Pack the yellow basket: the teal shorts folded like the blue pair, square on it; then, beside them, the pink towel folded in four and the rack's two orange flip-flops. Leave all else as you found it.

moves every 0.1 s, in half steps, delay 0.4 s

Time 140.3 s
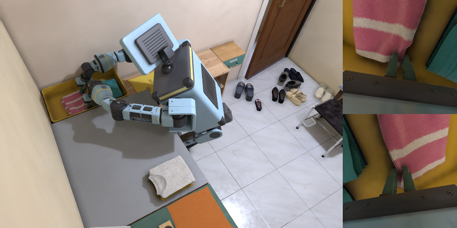C553 R351864562466592481420461455021e438807608 L371865527465592481580540545018e437799478

R505482503 L505482503501500498500
R512464506502500496503 L511464505502500496503
R514454507e501470521 L514456507503500495500
R514456507502500496500 L515458510e498472495
R513458509 L513458509501500498500e498468499
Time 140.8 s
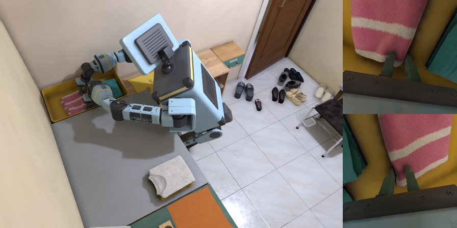C553 R351865562466592481420461455024e437807608 L371865527466592481580539545024e437799478

R514460507501500498500 L513458509
R512458508 L512458506
R512460506 L514460507
R512458508 L512458506
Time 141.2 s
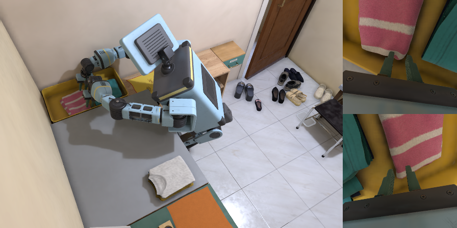C553 R354855564468593482419464454027e438802612 L374856529468593482581536546027e436794476

R514458507 L514458507
R513452509 L514452507
R514446507 L515446510
R516442508 L516444508
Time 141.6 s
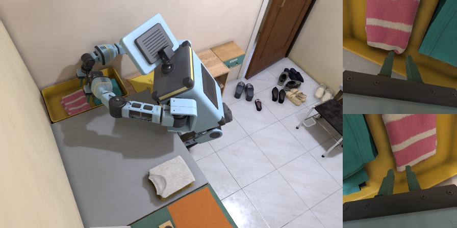C553 R357846566469593482419464454027e439798617 L377846530468593482581536546027e436788475

R513448509 L513448509
R509468505 L509468505e504476502
Re501488503
L498500499
